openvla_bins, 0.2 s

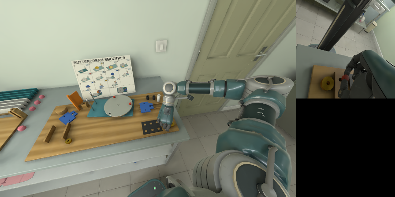R 107 157 570, 1 70 72, -25 70 -67, 3, tips 18 33 106, 19 58 109, 7 44 69, -10 40 61, -21 39 55. Base. Head -29 46. Camera 549, 0 -69 -72

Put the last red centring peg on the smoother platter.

103 115 122 128 129 128 0 128 128 128 128 128 128 128 128 127 128 128 127 128 128 127 128 128 128 128 128
